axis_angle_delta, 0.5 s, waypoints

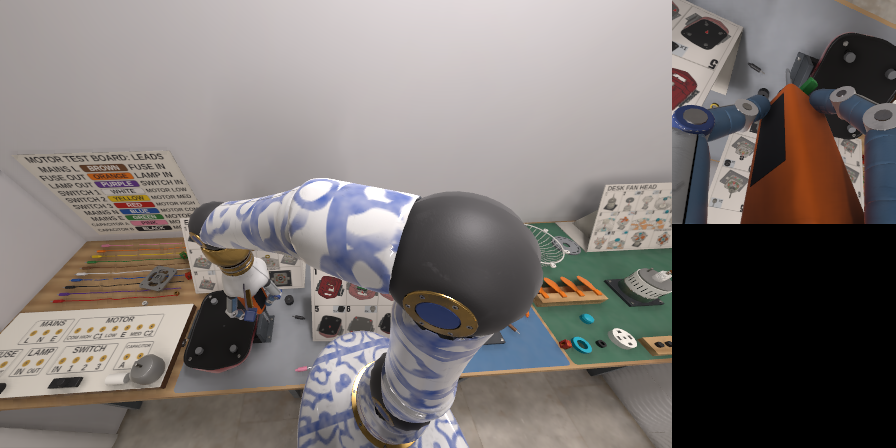R 301 241 1114, 0 -1 -100, 37 93 -1, 39, tips 0 -21 146, 27 16 146, -26 15 146. Base. Head -15 45. Camera 19 130 1612, 68 -18 -71, -26 -97 0

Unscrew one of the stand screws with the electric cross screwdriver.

position: -3.1 9.1 -5.4; rotation: 0.16 -0.02 -0.99 4.7; gripper: 2.4; thumb: 0.1 0.8 -0.3; index: -3.0 -0.8 -1.5; middle: 2.7 -0.7 -1.2
base: 0.0 0.0 0.0
head: 0.2 0.0
